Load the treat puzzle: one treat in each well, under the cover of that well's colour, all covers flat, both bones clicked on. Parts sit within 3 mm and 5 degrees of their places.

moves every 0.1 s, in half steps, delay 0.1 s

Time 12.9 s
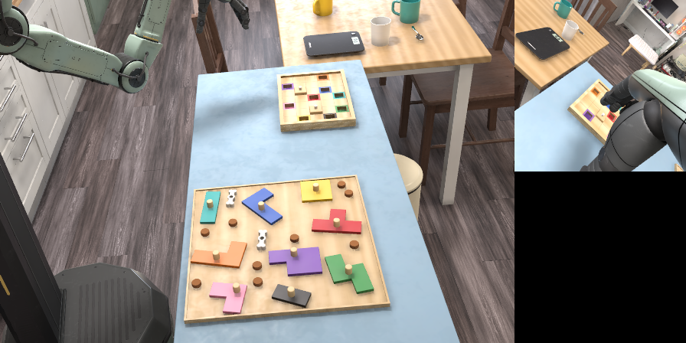C538 R450699689500600500598500521115t519487648i527625649m505626650r484626645e383706637

hold
Rm500498500
Ri497500500m500477498r500488501
Ri495500500m501448482r500451492
Ri493500499m502436455r502430465
Rm502455450r503442438
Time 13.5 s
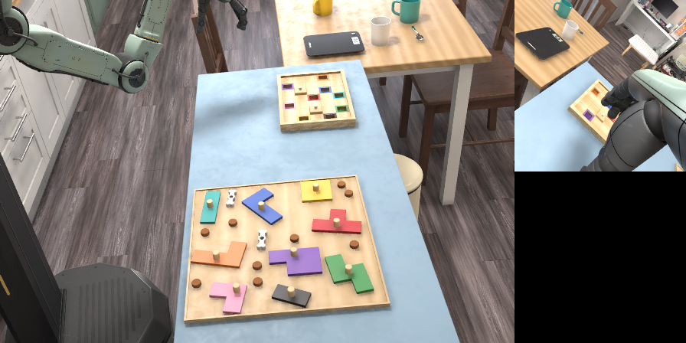C538 R450699689500600500598500521098t519487648i523624649m506584639r483590642e383706637

Rm502481466r503474446
Rm501496487
Rm500499493r500500492
Ri500501500m500500494
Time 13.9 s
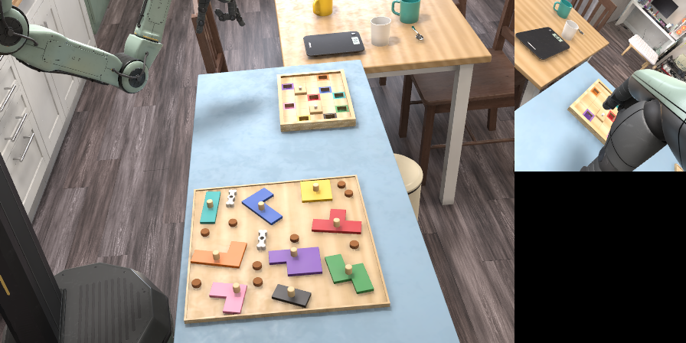C538 R450699689500600500598500521081t520487647i520621650m508553595r486548581e383706637

R505502488500502500500t500503501i500497500
R514506471500504500500t500507501i500493500
R524512448500508500500t500510501i500491500
R532516429500512500500t500511500i500491500
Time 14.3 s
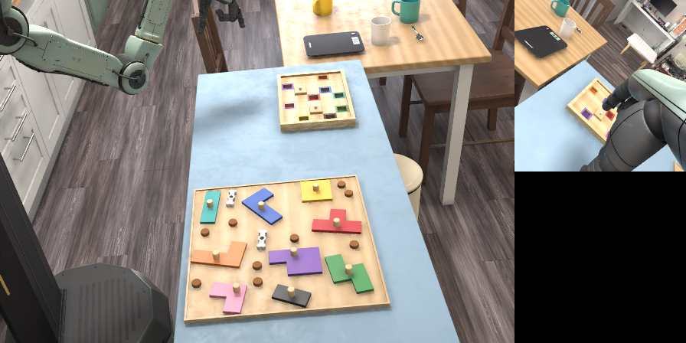C538 R452699685500600500598500519072t520492649i520615650m508553590r486548580e385708633

R537518416500514500500t500510500i500490500
R536522409500514500500t500510500i500490498
R534522403500516500500t500510500i500489492
R530522401500516500500t500510495i501490486
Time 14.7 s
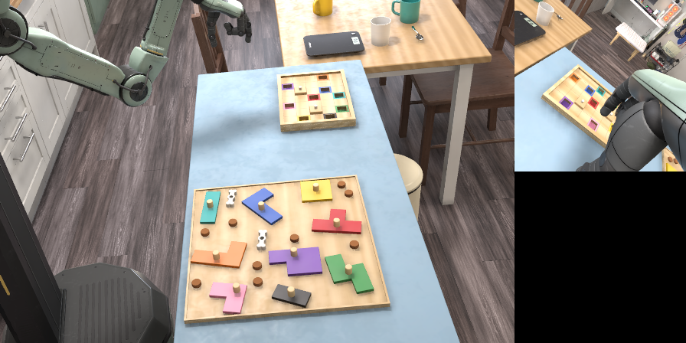C538 R460704666500600500600500508052t520506649i520601649m508553590r486548580e387713623

R525522399498516498500t501511488i502491484
R523522398498516498500t501510484i502492489
R519522398498516500500t501507486i501491495
R515522398498516500500t501507491i501490499
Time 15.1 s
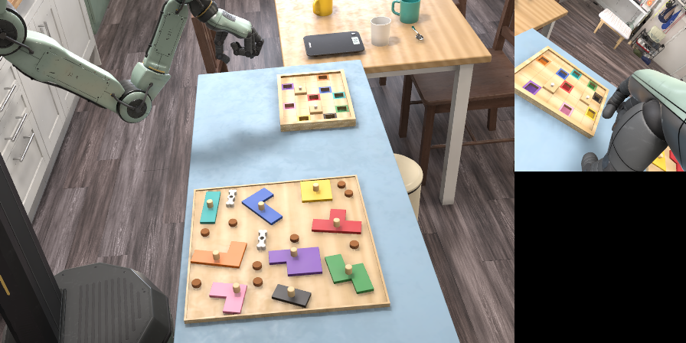C538 R466709643501600500600499496031t521520635i522588631m508553590r486548580e388719611

R509522397500516500500t501508496i501494500
R505520397500516500500t501510499i501496500
R501520398498514500500t500506500i500499499
R497522396498514500500t500502498i501493497m500500498r500500498
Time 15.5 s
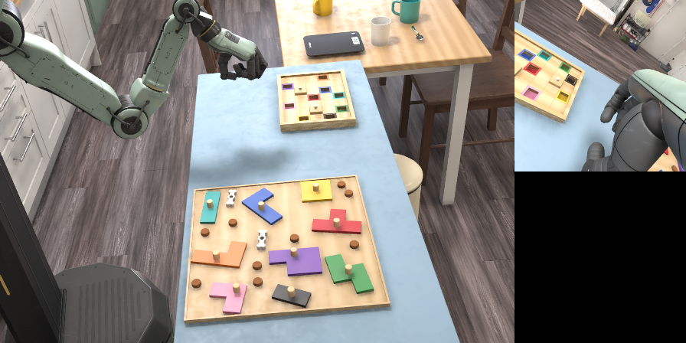C538 R468714620501600501599499484017t522530629i523580631m508553590r486548580e386724599

R493522396498516500500t500497500i499500500m500499500r500500499
R489520397498516498500t500501500i500501501m500500501
R483520397498514498500t500502500i500499500m500500501
R479518399498514500500t501509497i501492497m500500497r500501497
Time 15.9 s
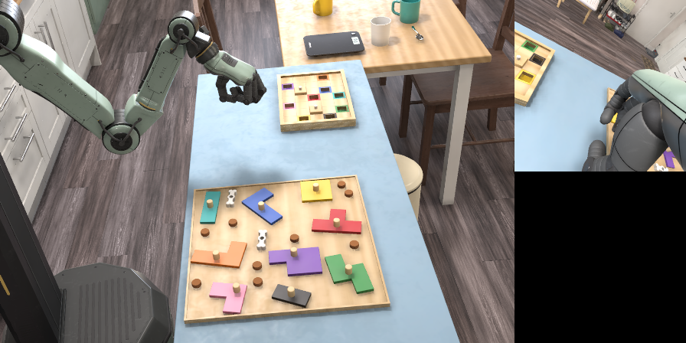C538 R466719596502600500596498473015t522531629i523579630m508552590r487548579e380728588

R477518400498514500500t500501500i500501500m500501500r500500501
R473520400498514500500m500500501
R467520400500514500500
R465518401500514500500
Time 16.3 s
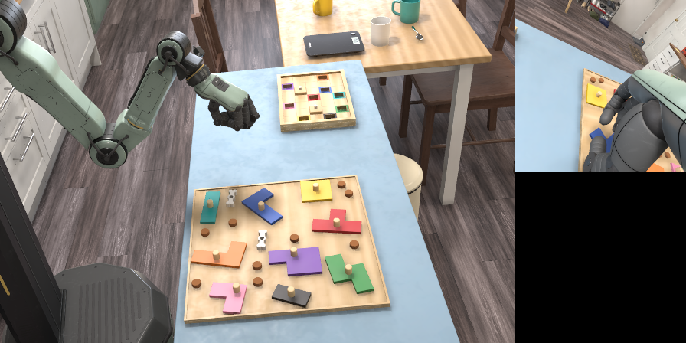C538 R461723573502600500593498463013t522534628i523579630m508552589r487548580e374732579

R461518403498512500500
R460516405498512500500
R460516409498512500500
R460516413498512500500
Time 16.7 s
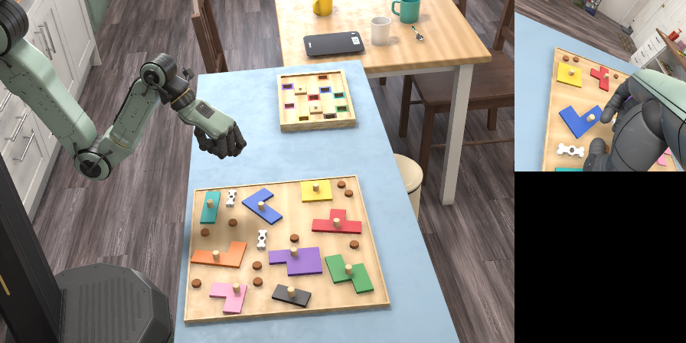C538 R452727552502600500589498454014t522533629i523579630m508552590r487548580e366735572

R468512429498510500500
R478510452498506500500
R490504475498504500500
R497500492
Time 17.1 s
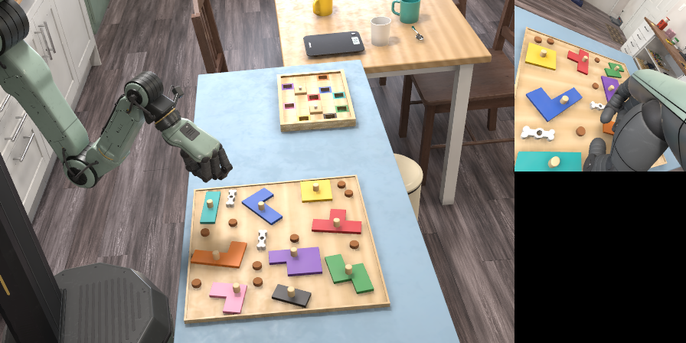C538 R446729538502600499586498449014t522533629i523579630m508552590r487548580e362736569

R500500500
hold
hold
B500500503
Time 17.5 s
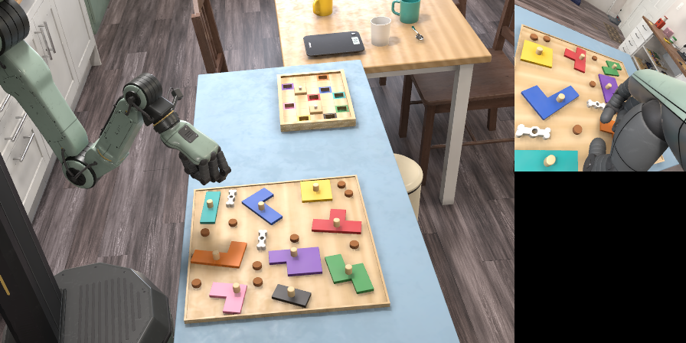C538 R446729537502600499585498448014t522533629i523579630m508552590r487548580e362736569

B500500511
B500500521
B500500531
R500500502 B500500540
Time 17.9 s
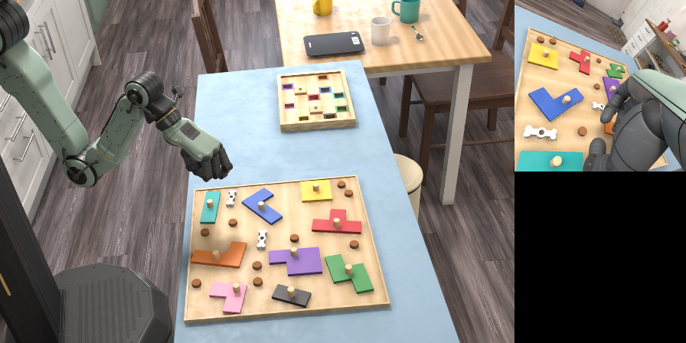C538 R448729545502600499588498453014t522533629i523579630m508552590r487548580e362736572

B500500548
R500500502 B500500554
B500500558
B500500561
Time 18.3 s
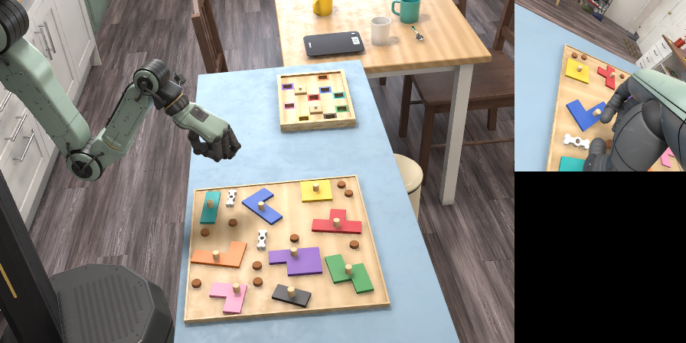C538 R451729565502600499594498466014t522533629i523579630m508552590r487548580e362736580

B500500562
B500500561
B500500558
B500500553
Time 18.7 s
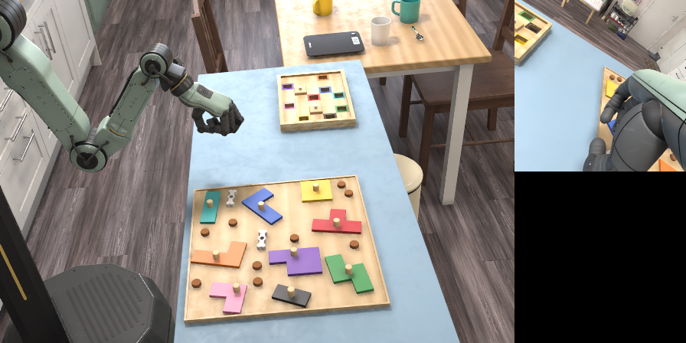C538 R450729592502600499599498485014t522533629i523579630m508552590r487548580e360736590

B500500548
B500500540
B500500531
B500500522
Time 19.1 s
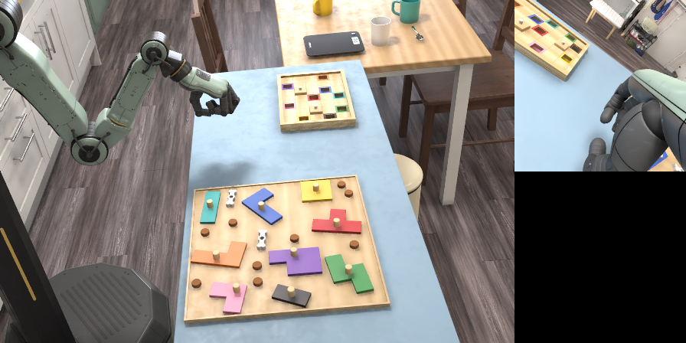C538 R447729611502600500600498498014t522533629i523579630m508552590r487548580e358736596

R500500498 B500500512
R500500496 B503500503
B513500499
B526500499
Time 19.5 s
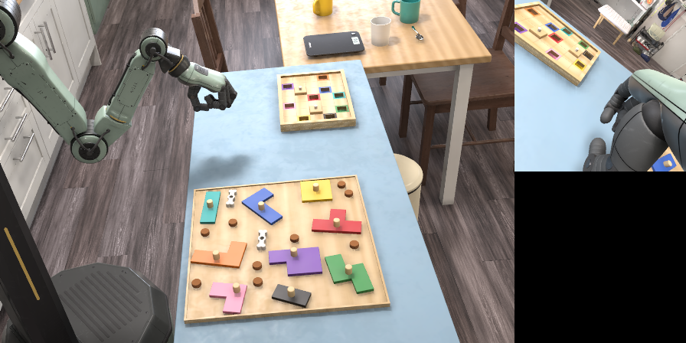C538 R446729615503600500600497502014t522533629i523579630m508552590r487548580e359736598

B537500500
B545500501
B550500501
B551500501
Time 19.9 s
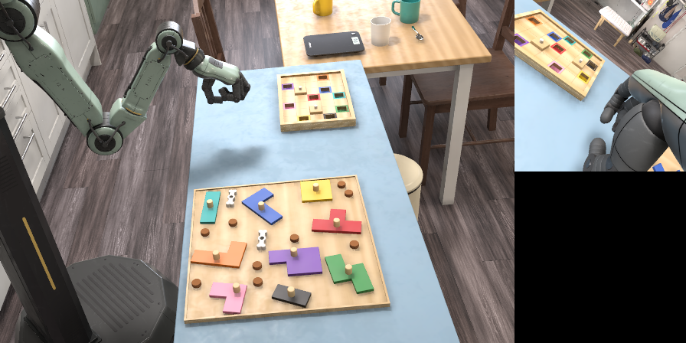C538 R459729628503600500600497502014t522533629i523579630m508552590r487548580e373736612

B548500501
B541500500
B531500500
B518500500
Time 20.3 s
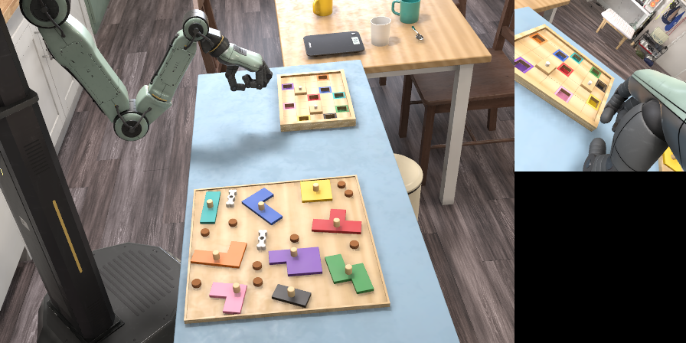C538 R473730642502600500600498502014t522533629i523579630m508552590r487548580e386736625

hold
B500500495
B499500487
B500500478
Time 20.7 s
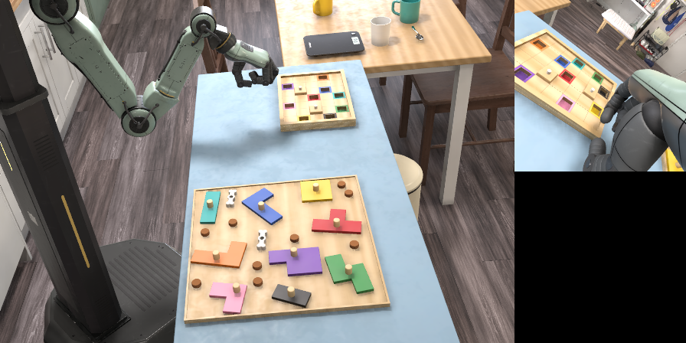C538 R475729642502600500600498501014t522533629i523579630m508552590r487548580e387736625

B500500471
R502500500 B500500464
B500500458
B500500452
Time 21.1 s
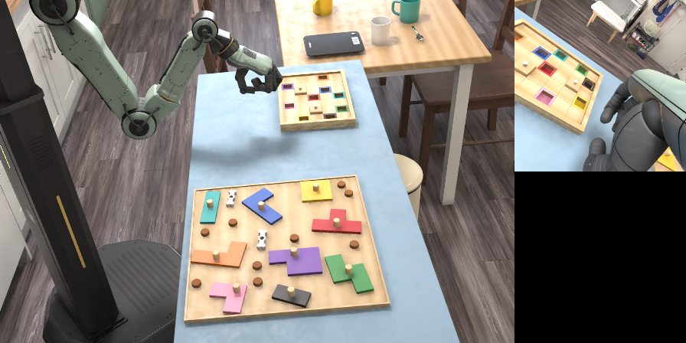C538 R479729629502600500600498491014t522533629i523579630m508552590r487548580e389736620

R500500498 B500500447
B500500443
B500500440
B500500437
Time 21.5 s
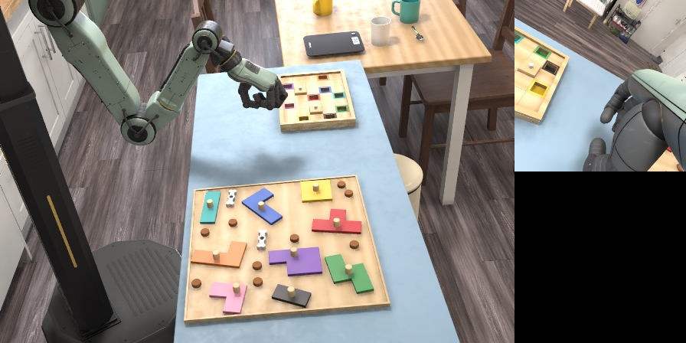C538 R481729606502600499597498475014t522533629i523579630m508552590r487548580e391736611

R500500500 B500500435
B500500434
B500500435
B500500436
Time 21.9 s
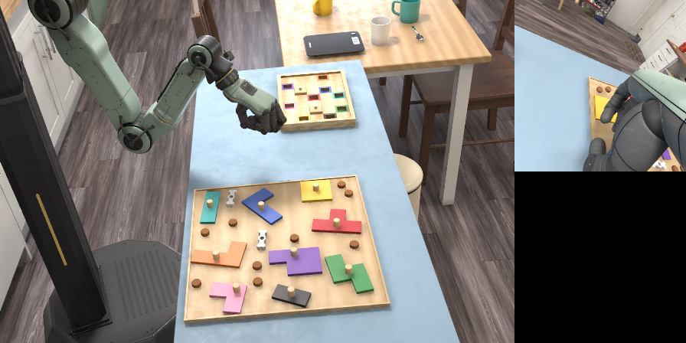C538 R478729577502600499590498456014t522533629i523579630m508552590r487548580e392736601

B500500437
B500500440
B500500445
B500500449
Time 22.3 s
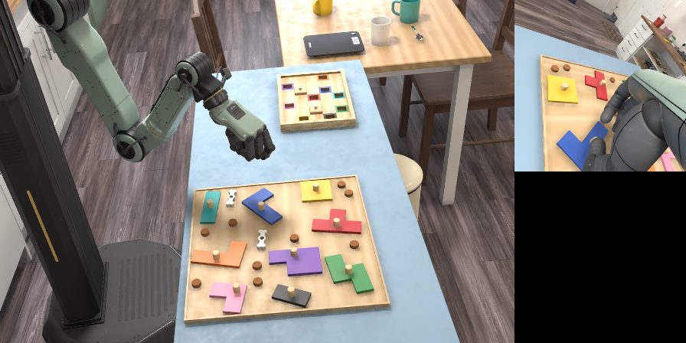C538 R470729552502600499579498439014t522533629i523579630m508552590r487548580e390736592

B500500454
B500500460
B500500466
R500500502 B500500474
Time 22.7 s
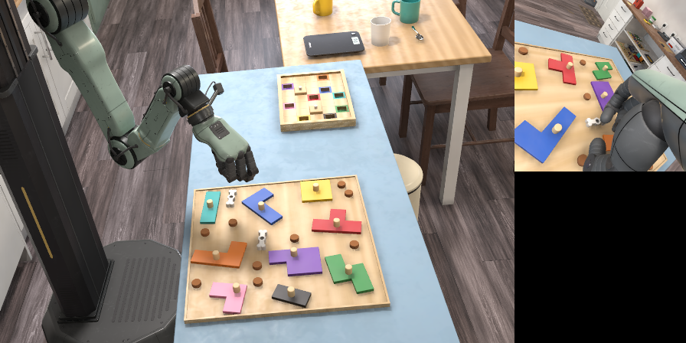C538 R462729535502600498570498429014t522533629i523579630m508552590r487548580e388736586

B500500481
B500500489
R502500502 B500500496
hold
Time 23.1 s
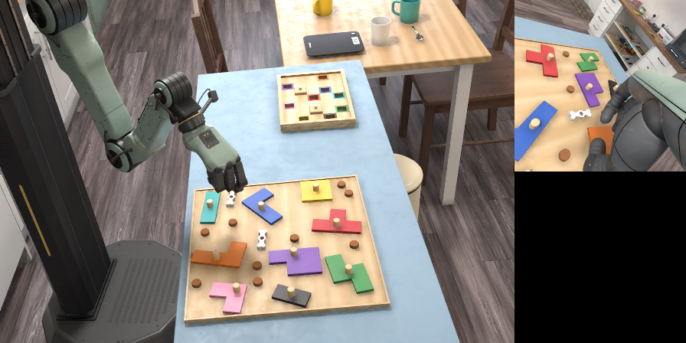C538 R458729529502600498567498426014t522533629i523579630m508552590r487548580e387736584

hold
R500502500
R500514502
R500528504
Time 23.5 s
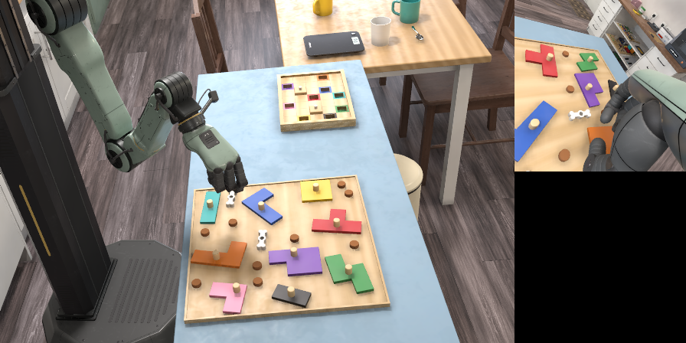C538 R459730529502600498567497426014t522533629i523579630m508552590r487548580e386736585

R500546504
R502556502500498500500
R500560502
R498558500
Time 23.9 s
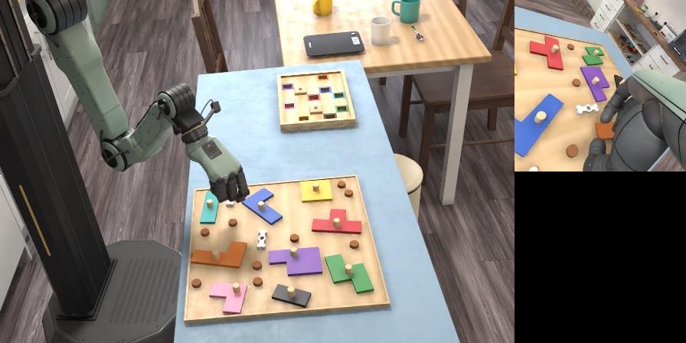C538 R459741530501600498567498426014t522533629i523579630m508552590r487548580e380739590

R500556500
R500552502
R498542500
R498530498
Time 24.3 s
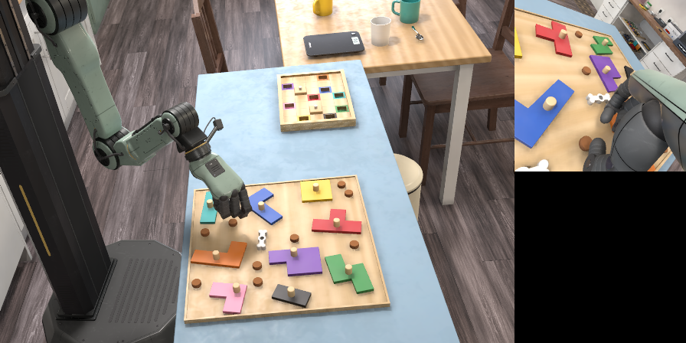C538 R459753530501600499567498426014t522533629i523579630m508552590r487548580e374740594

R500516500
hold
hold
hold
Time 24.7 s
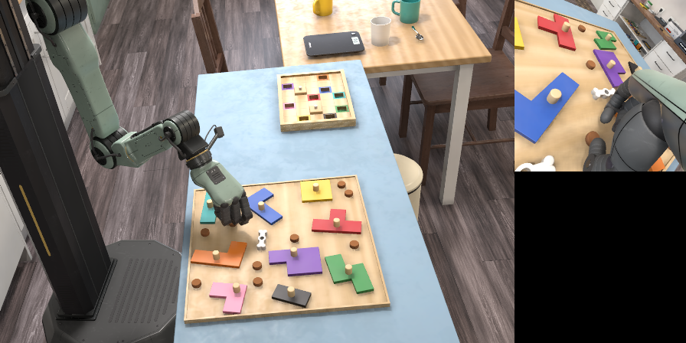C538 R459756530501600498567498426014t522533629i523579630m508552590r487548580e373740594

R496508500
R494516501
R496518500500502500500
R500516500
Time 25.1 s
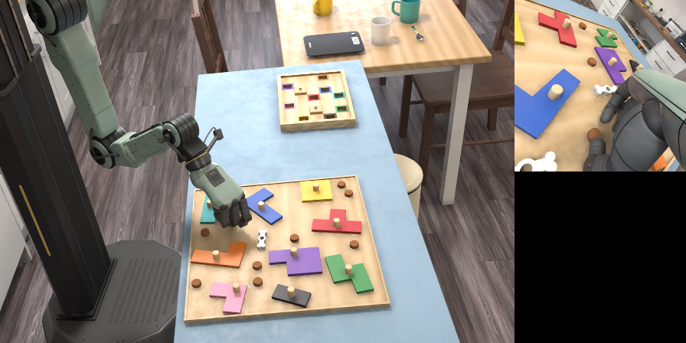C538 R458759530501600498567498426014t522533629i523579630m508552590r487548580e372740595

hold
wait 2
Rt500502500i500499500
Rt500505500i500495500
hold
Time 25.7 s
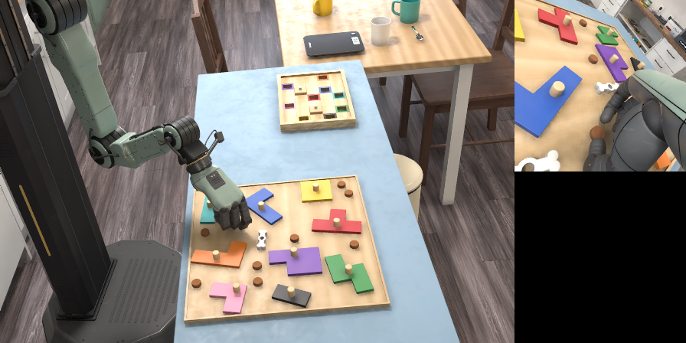C538 R458759530501600498567498426013t522534629i523579630m508552590r487548580e371740596

Ri500495500
Ri501495500
Rt500501500i501495500
Rt500502500i501495500
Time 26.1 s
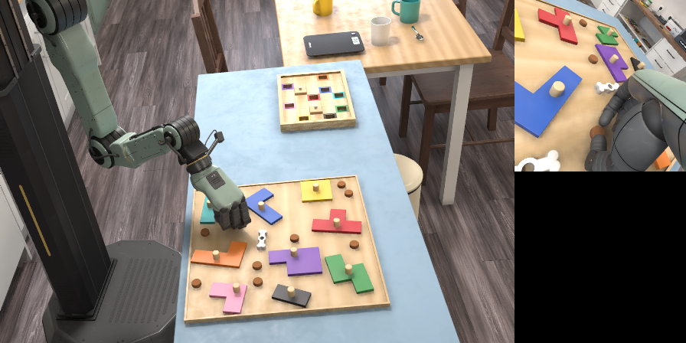C538 R458759530501600498567498426005t522538629i524572630m508552590r487548580e371740596

Rt500499500i500499500
Rt500500499i500499499m500500498r500500498
Rt500502499i500498499m500500497r500500497
Rm500500497r500500497
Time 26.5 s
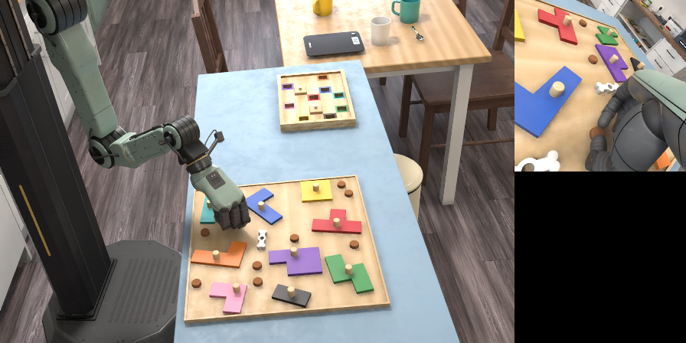C538 R458759530501600498567498426005t522537629i524571631m508552589r487548579e371740596

Rm500500497r500501497
Ri500498499
hold
R500498500
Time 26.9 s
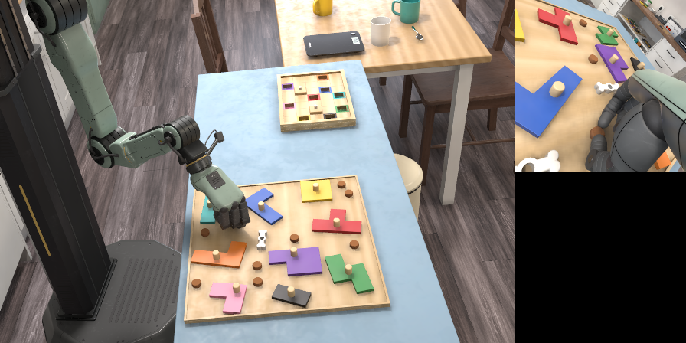C538 R458759530501600498567498426004t522538629i524570631m508552585r487549575e371740596

R500482500
R500462502
R503444516500496500500
R509432533500494500500
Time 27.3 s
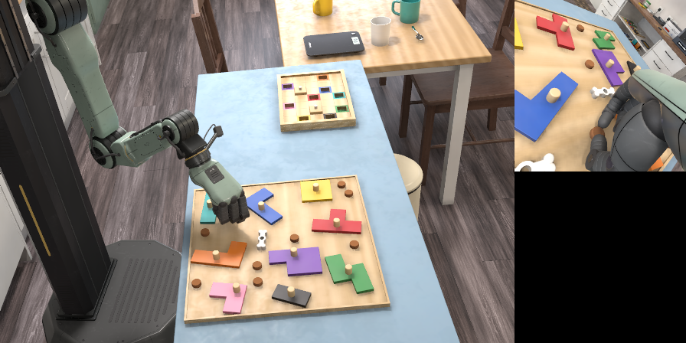C538 R458752531502600498568497426004t522538629i524570631m508552585r487549575e374740594

R517442557500490502500
R523460578502486502500
R526478592502484502500
R529488598502484500500
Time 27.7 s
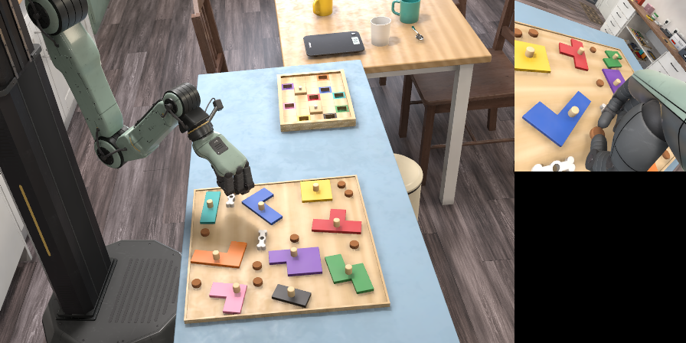C538 R463742547501600498574498433004t522538629i524570631m508552585r487549575e377740595

R529496602502484500500
R529500602502482500500
R531502602502482500500
R533500602502482500500
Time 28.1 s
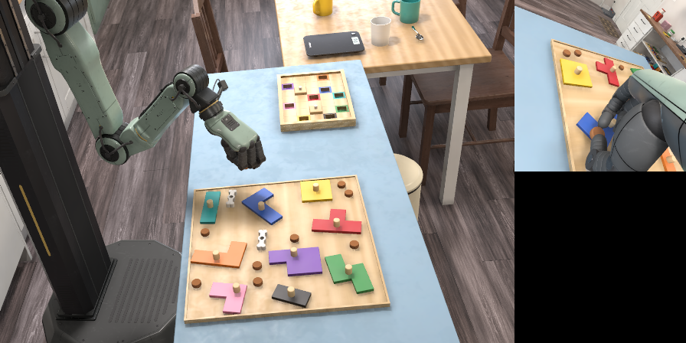C538 R469742570502600498582498443004t522538629i524570631m508552585r487549575e377740599

R533500602502482500500
R533502602502484500500
R535502601502484500500
R537500599502482500500
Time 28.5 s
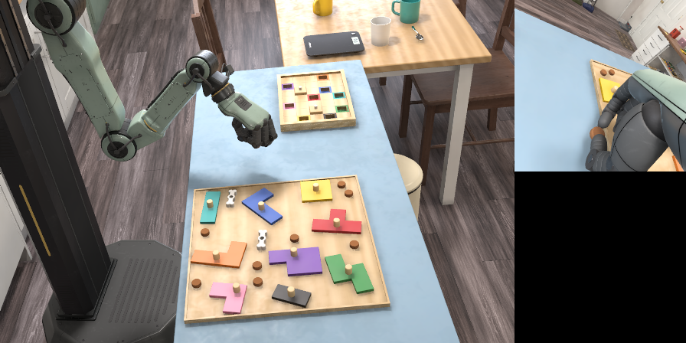C538 R476742592502600498589498454004t522538629i524570631m508552585r487549575e380739603

R537500597502482500500
R539500599502484500500
R539500599502484500500
R541500597502484500500
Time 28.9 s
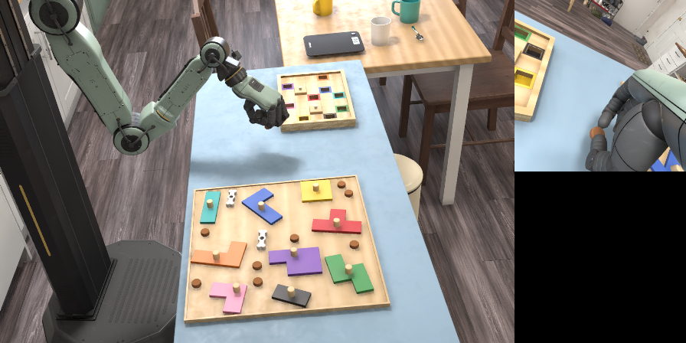C538 R485742614502600499594498465004t522538629i524570631m508552585r487549575e387738608

R543500597502484500500
R543500597502484500500
R544500594502484498500
R546498594502484498500
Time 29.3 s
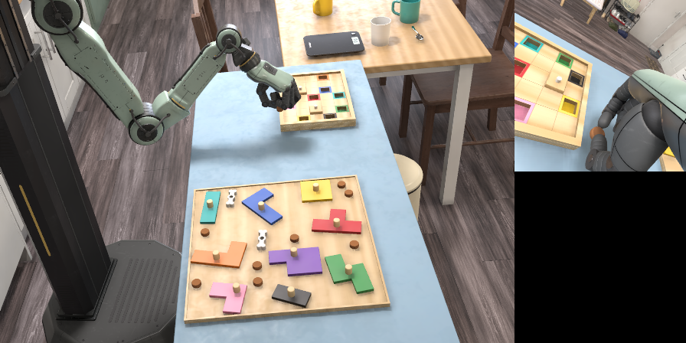C538 R494742636502600499597498477004t522538629i524570631m508552585r487549575e396734616

R548498594502484500500
R550500594502484500500
R550500592502484498500
R552500592502484498500
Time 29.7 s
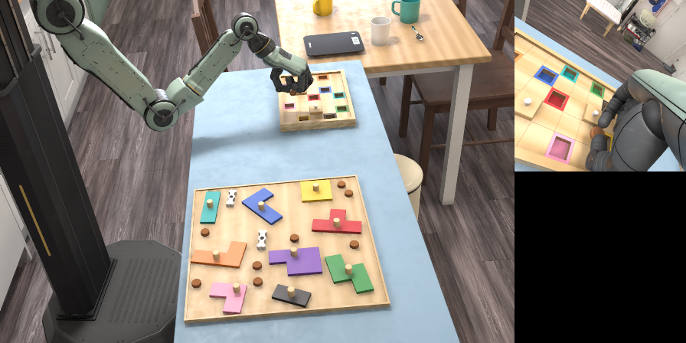C538 R505742657501600499599499489004t522538629i524570631m508552585r487549575e406728625

R552500590502484498500
R552500590502484498500
R552500590502486498500
R552502590502486498500
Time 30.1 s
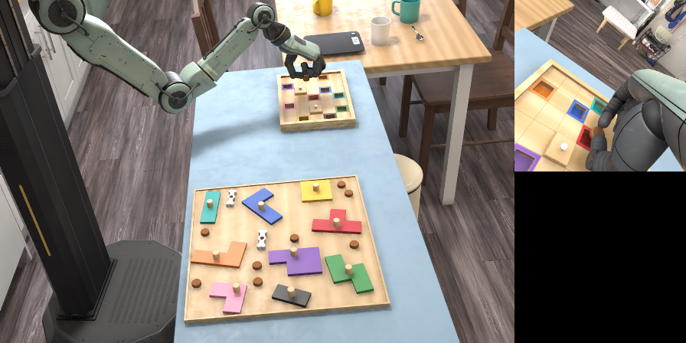C538 R516742677501600499600499500004t522538629i524570631m508552585r487549575e416719634

R550508586502486498500
R545518576502488498500
R538532565502488498500
R531544552502490498500
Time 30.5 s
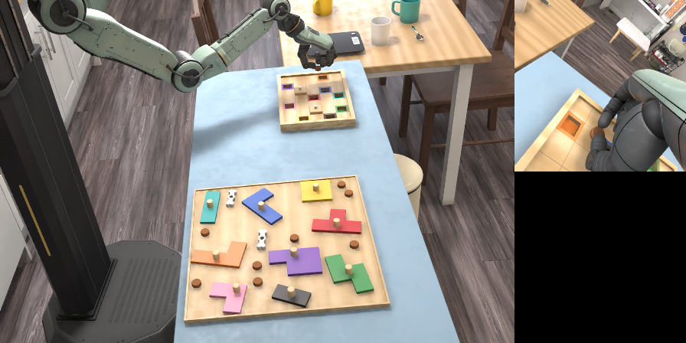C538 R525746695501600499599499510004t522538629i524570631m508552585r487549575e425709643

R519544530
R509534511
R502520502
hold
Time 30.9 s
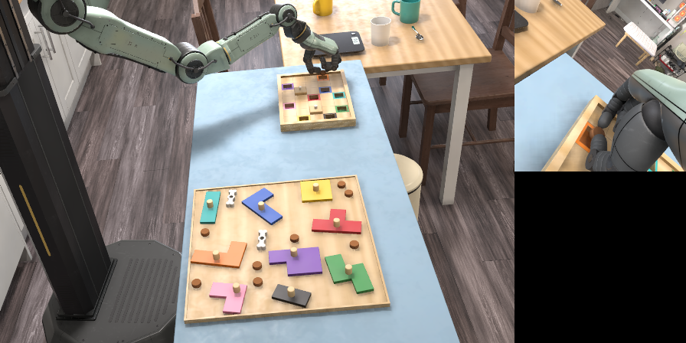C538 R528754699501600500599499512004t522538629i524570631m508552585r487549575e426706645

hold
hold
R502508498502498498500
R502516498
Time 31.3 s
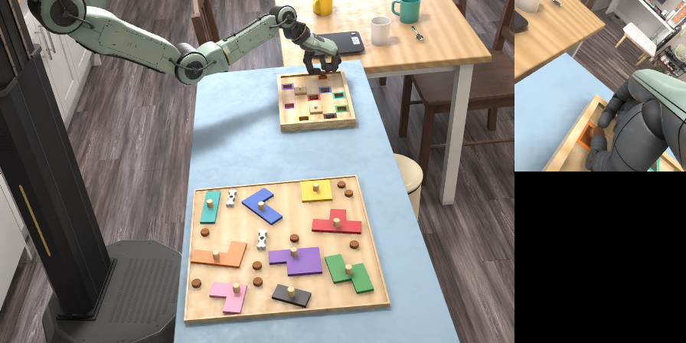C538 R528754699502600500599498513004t522538629i524570631m508552585r487549575e426707644

R500518498
R500512500
R500508500
hold
